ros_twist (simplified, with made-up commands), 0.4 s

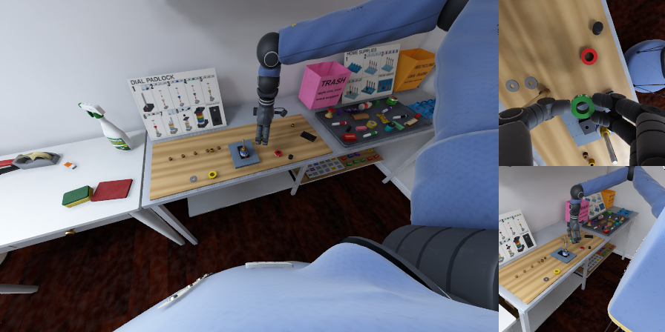R 685 -206 97, 0 1 -100, -92 38 0, 30, tips 0 -28 158, 15 24 160, -15 25 160. Base. Camera 129 -22 637, 60 -13 -79, -21 -98 0

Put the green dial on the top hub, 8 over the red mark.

twist: {linear: {x: -0.019, y: 0.174, z: 0.100}, angular: {x: 0.02, y: 0.00, z: -0.20}}
gripper: {position: 0.015}
thumb: {thumb_x: 0.000, thumb_y: 0.000, thumb_z: 0.000}
index: {index_x: 0.000, index_y: 0.000, index_z: 0.000}
middle: {middle_x: 0.000, middle_y: 0.000, middle_z: 0.000}
cmd_vel: {linear: {x: 0.000, y: 0.000}, angular: {z: 0.000}}
